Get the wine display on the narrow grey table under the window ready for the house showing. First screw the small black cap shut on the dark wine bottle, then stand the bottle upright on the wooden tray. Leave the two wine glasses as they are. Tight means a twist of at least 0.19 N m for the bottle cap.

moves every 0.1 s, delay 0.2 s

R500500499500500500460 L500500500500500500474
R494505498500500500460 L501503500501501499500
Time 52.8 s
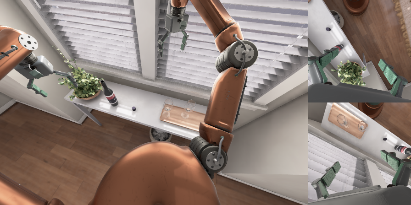C557 R529589400500600500411500455138e580562341 L376611344500600500411500455138e380561256

R485512495500500500460 L502509501504503498500
R472524491500499500460 L503517503507506497500
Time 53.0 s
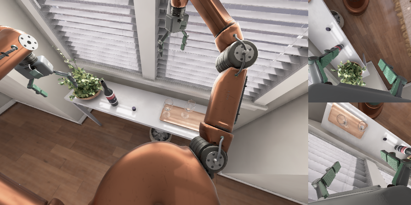C557 R529589400500600500411500455136e580562341 L376611344500600500411500455134e380561256

R459534487500499500460 L503524505510508496500
R450541485500498500460 L504530506514511496500
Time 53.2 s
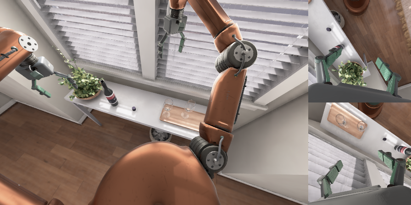C557 R526591399500600500411500455121e579562341 L376613344501600502410502457118e379561255

R445545484500498500460 L505536507516513495500
R443547483500498501463e482510512 L506540508519514495500e473520466
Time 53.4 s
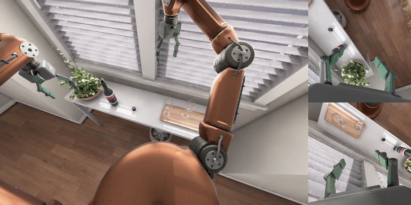C557 R520597397500600500411500454103e579564343 L377617345503600507408506461112e376563252

R442548482 L507542508520515495500
R443548482500499501500 L507542509521514496500
